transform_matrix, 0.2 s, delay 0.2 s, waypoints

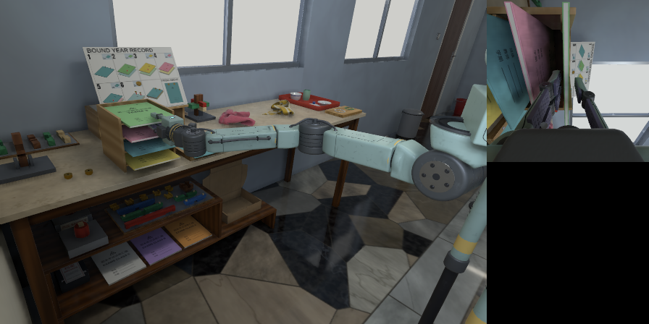R 1091 -20 192, 94 -34 0, -1 0 100, 24. Base. Camera 356 731 521, 41 -81 -42, -88 -48 6
matrix: 0.341 -0.005 0.940 1.091 0.940 0.000 -0.341 -0.020 0.001 1.000 0.005 0.192; gripper: 0.024
base: 0.000 0.000 0.000

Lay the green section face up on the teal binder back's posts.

matrix: 0.329 -0.001 0.944 1.095 0.944 0.001 -0.329 -0.022 0.000 1.000 0.001 0.191
base: -0.001 0.000 0.000
